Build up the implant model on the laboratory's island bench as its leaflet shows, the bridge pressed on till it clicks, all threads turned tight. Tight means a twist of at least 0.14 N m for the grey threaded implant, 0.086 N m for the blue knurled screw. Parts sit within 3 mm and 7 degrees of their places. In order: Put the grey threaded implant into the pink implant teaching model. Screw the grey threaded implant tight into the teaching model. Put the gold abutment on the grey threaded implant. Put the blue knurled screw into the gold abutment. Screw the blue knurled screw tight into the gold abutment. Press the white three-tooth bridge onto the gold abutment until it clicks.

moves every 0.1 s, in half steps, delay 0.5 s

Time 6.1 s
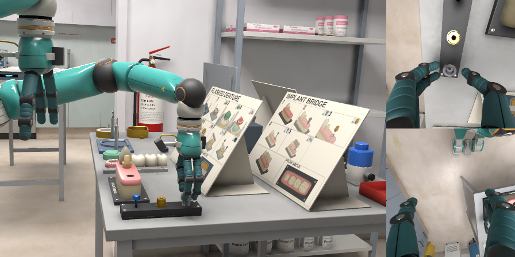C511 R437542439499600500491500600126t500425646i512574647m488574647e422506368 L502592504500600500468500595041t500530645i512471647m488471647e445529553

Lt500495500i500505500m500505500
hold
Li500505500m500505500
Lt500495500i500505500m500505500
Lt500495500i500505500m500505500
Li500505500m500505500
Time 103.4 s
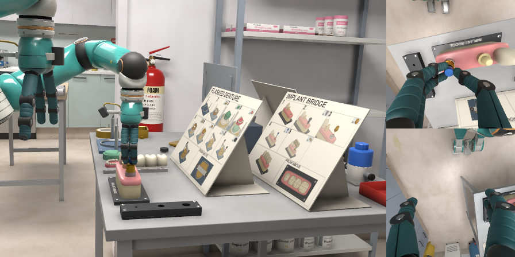C511 R437542439499600500491500600126t500425646i512574647m488574647e422506368 L465577526500600500513500599008t500512645i512488646m488487646e422515587

L501500496500606500500
L501498496500608500500
L500498496500608500500e504508500
L500500496500608500500
L500498496500608500500
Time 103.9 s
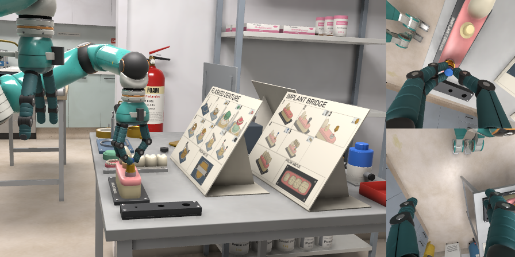C511 R436542439499600500491500600126t500425646i512574647m488574647e422506368 L466577525500600500589500545008t500512645i512488646m488487646e424519587

L500498496500606500500
L498500496498606500500e504508500
L498500496500608500500
L498498498500608500500
L498500498500608500500
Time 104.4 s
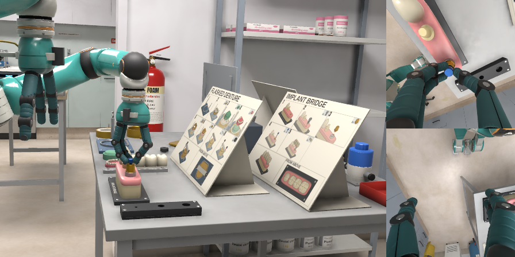C511 R437542439499600500491500600126t500425646i512574647m488574647e422506368 L466577524500600500586500449008t500512645i512488646m488487647e426523587

L496500499498608500500e500508504
L496498500500608500500
L498500500500608500500
L498500500500608500500
L498498502500608500500
